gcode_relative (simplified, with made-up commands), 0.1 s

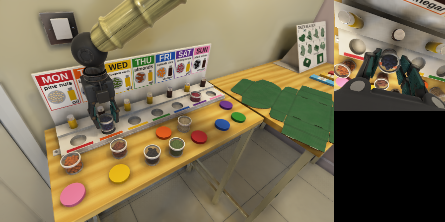R 833 102 938, 0 0 -100, -26 -97 0, 50. Base. Camera 389 299 1328, 51 -60 -62, -73 -68 5

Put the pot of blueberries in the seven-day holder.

G91 G1 X0.1 Y0.0 Z-5.1 A0.0 B0.0 C0.0 S46.2
